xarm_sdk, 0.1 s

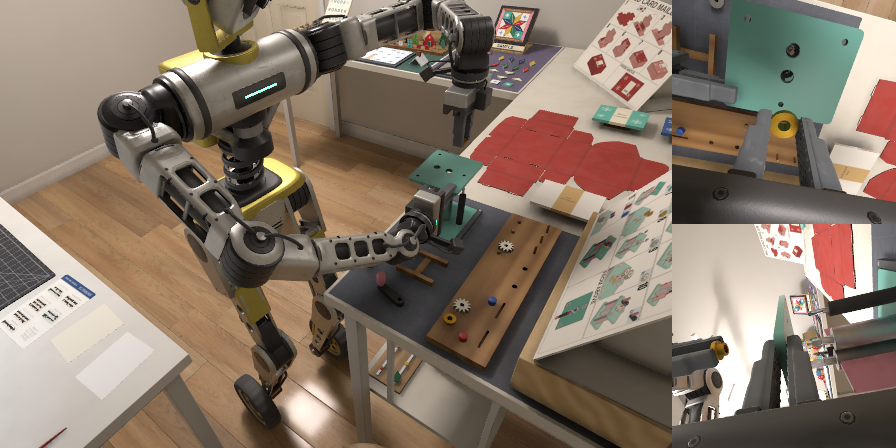R 377 253 149, -12 99 0, 0 0 -100, 8. L 354 319 244, 0 0 -100, -12 99 0, 23. Base. Camera 763 -420 715, -57 50 -65, 71 70 -8
right.set_servo_cartesian([377.0, 253.5, 149.0, -90.3, 0.1, 6.9])
right.set_gripper_position(61)
left.set_servo_cartesian([353.8, 319.1, 244.4, 179.8, 0.0, -173.4])
left.set_gripper_position(178)
base.move(0.0, 0.0, 0.0)

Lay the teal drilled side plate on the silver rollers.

right.set_servo_cartesian([377.3, 253.6, 147.5, -89.8, 0.3, 6.9])
right.set_gripper_position(0)
left.set_servo_cartesian([353.6, 319.0, 244.6, 179.8, 0.0, -173.3])
left.set_gripper_position(0)
